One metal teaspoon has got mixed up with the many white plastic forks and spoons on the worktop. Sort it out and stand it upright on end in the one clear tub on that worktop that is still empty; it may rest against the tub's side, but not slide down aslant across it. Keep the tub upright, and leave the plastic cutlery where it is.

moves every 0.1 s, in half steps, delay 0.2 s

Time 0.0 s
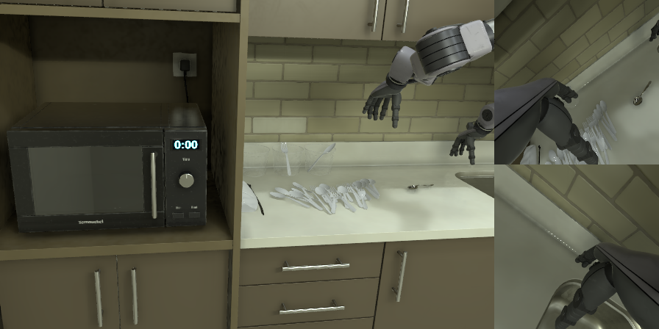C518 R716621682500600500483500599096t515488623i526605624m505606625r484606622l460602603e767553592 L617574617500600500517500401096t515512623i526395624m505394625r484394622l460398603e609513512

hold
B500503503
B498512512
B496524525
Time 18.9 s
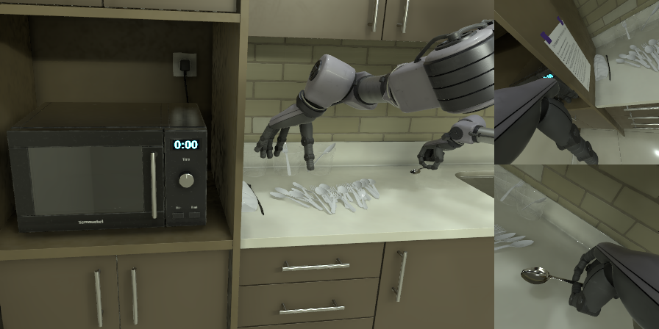C518 R669625650479598499468494594000t516536608i521551610m505544565r488542558l473539552e725569556 L529574501500600500564500423096t515512623i526395624m505394625r484394622l460398603e575513406

R500550500l500500501
R500540500
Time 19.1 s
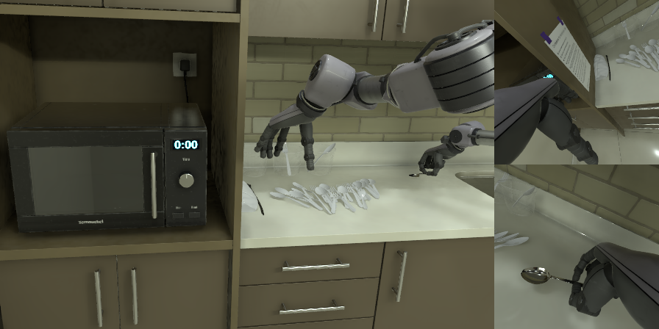C518 R670631651473596491475502597000t516536608i521551610m505544566r488542559l473539553e724568560 L529574501500600500564500423096t515512623i526395624m505394625r484394622l460398603e575513406

R500530500
R500520500m500500499
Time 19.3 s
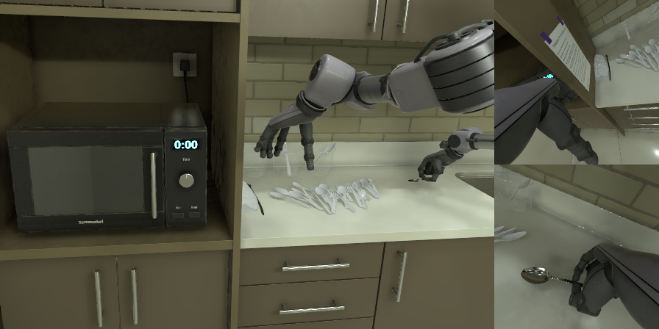C518 R670637651471595490477504597000t516536608i521551610m505544567r488541559l473539554e722567561 L529574501500600500564500423096t515512623i526395624m505394625r484394622l460398603e575513406

Rl500500499
R500504500i500497499
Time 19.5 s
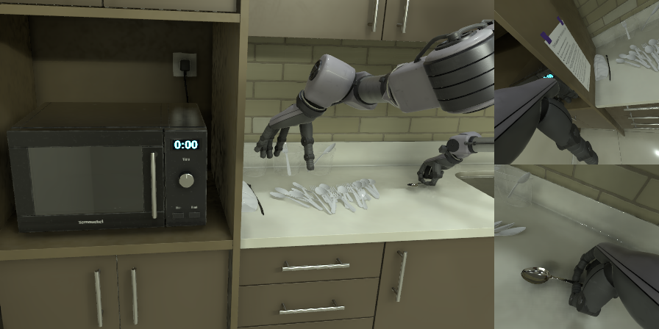C518 R670640651472595490477503597000t516536608i521551610m505544567r488541559l473539554e721567562 L529573501500600500564500423096t515512623i526395624m505394625r484394622l460398603e575513406

Rt501504498
Rr500501499
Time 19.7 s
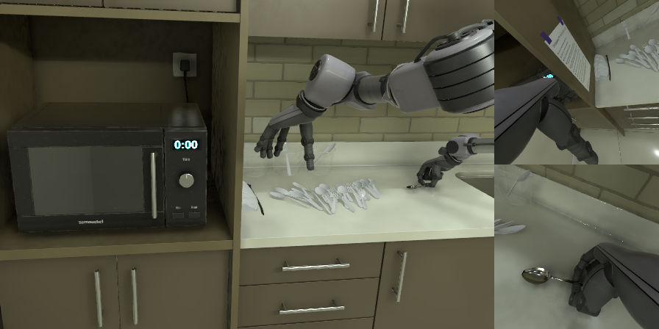C518 R670641651472595490477503597000t516536608i521551610m505544567r488541559l473539554e720567562 L529573501500600500564500423096t515512623i526395624m505394625r484394622l460398603e575513406

Ri500496498m500500499
hold
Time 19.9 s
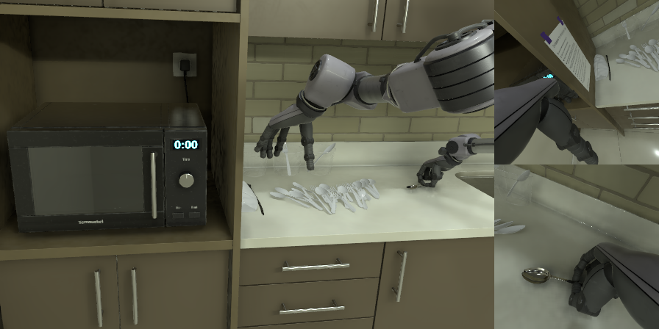C518 R670641651472595490477503597000t516536608i521551610m505544566r488541559l473539553e720567562 L529573501500600500564500423096t515512623i526395624m505394625r484394622l460398603e575513406

hold
Rt501502499i500498499
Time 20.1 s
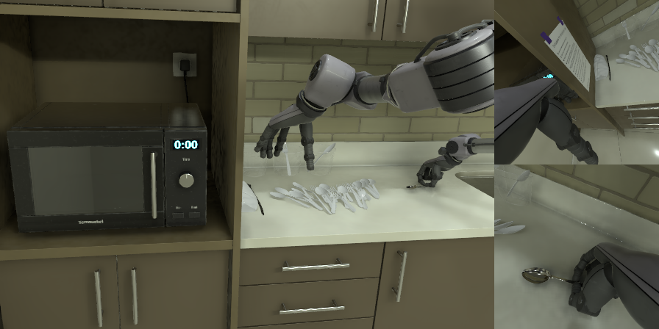C518 R670641651472595490477503597000t516536608i521551610m505544566r488542559l473539553e720567562 L529574501500600500564500423096t515512623i526395624m505394625r484394622l460398603e575513406

Rt500501500i500500501m500500501
Rt500499500i500501500
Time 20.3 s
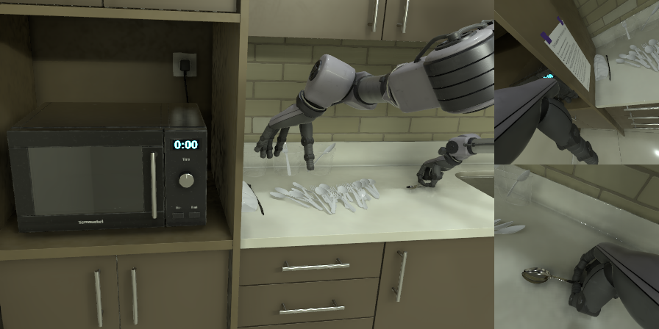C518 R670641651472595490477503597000t516536608i521551610m505544566r488542558l473539553e720567562 L529574501500600500564500423096t515512623i526395624m505394625r484394622l460398603e575513406

hold
Rt500498500i500502500
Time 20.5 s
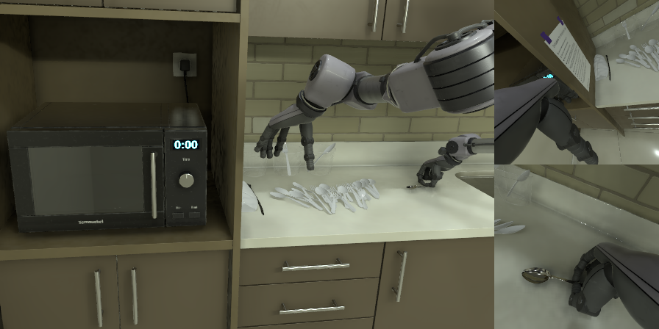C518 R670641651472595490477503597000t516535608i521551610m505544566r488542558l473539553e720567562 L529574501500600500564500423096t515512623i526395624m505394625r484394622l460398603e575513406

Rt500498500i500502500
Rt500495500i501506500r500500501
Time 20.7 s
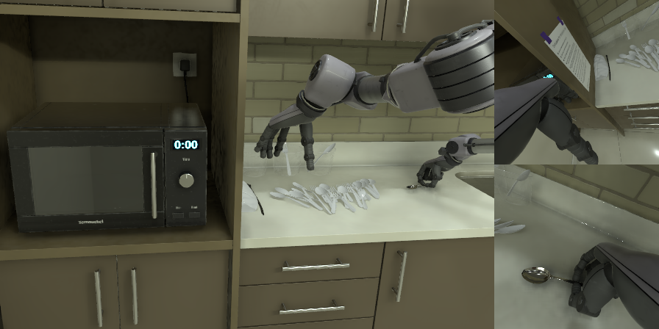C518 R670641651472595490477503597000t516535608i521552610m505544566r488542558l473539553e720567562 L529574501500600500564500423096t515512623i526395624m505394625r484394622l460398603e575513406

Rt500492500i501511500m500500504r500499504l500499503
Rt500492501i501511500m500500506r500499505l500499504
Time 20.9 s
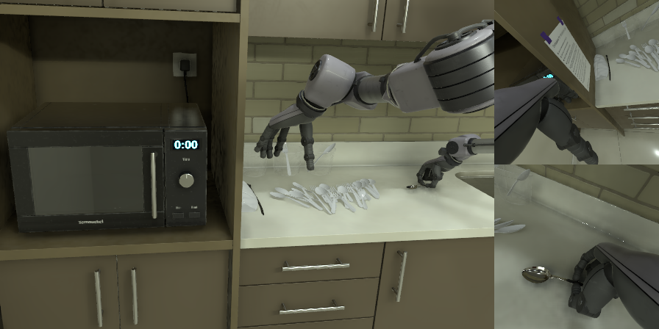C518 R670642651472595490477503597001t516533608i521554610m505544566r488542558l473539553e720567562 L529574501500600500564500423096t515512623i526395624m505394625r484394622l460398603e575513406

Rt500496500r500499505l500499505
Rm500500503
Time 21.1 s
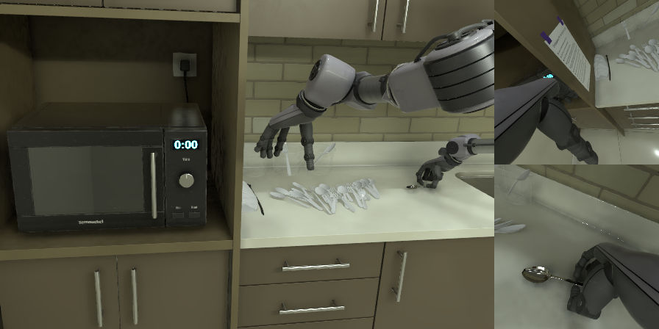C518 R670642651472595490477503597010t516528608i522561610m505544569r488541561l473538555e720567562 L529573501500600500564500423096t515512623i526395624m505394625r484394622l460398603e575513406

Rt500502500m500500502r500499502
Rl500500501
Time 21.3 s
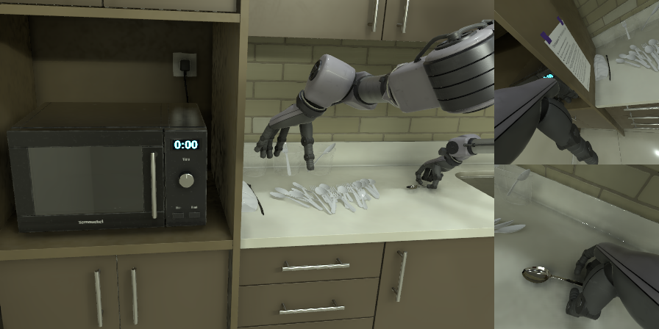C518 R670642651472595490477503597014t516526608i523565610m505544572r489541564l473538558e720567562 L529573501500600500564500423096t515512623i526395624m505394625r484394622l460398603e575513406

Rm500500501
Rr500500501
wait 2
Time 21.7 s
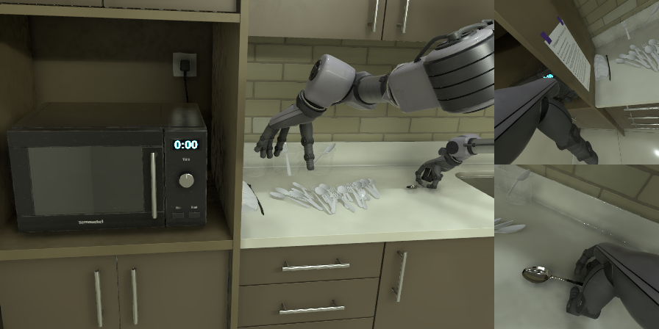C518 R670642651472595490477503597012t516527608i523566610m505544574r489540566l473538559e720567562 L529574501500600500564500423096t515512623i526395624m505394625r484394622l460398603e575513406

R506498504
R511498509502500498500
R517498511504498496500
R517502511
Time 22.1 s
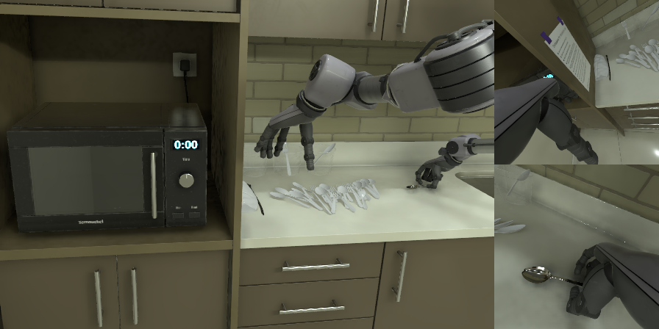C518 R671642651472595490477503597012t516527608i523566610m505544574r489540566l473538559e720567562 L528573501500600500564500423096t515512623i526395624m505394625r484394622l460398603e575513406

R517504509502500498500
R513504511502500498500
